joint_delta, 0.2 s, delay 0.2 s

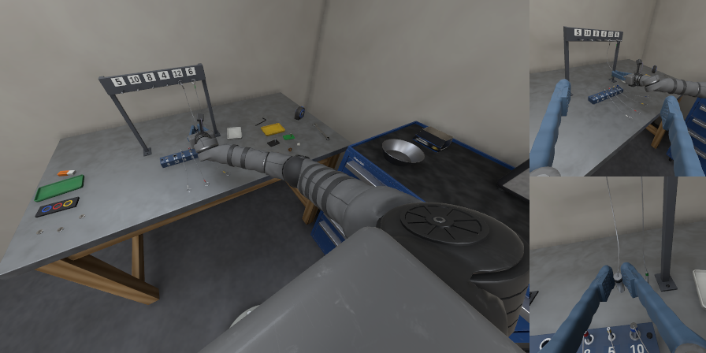R joints 59 19 -64 65 -3 -53 -86, 867 -158 118, 98 -8 -19, -8 -100 0, 10. L joints 14 40 26 117 -102 85 -57, 513 317 323, 61 -79 -9, -79 -61 0, 124. Camera 88 -42 566, 58 -36 -73, -53 -85 0

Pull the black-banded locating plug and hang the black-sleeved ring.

R528487483442563544448490
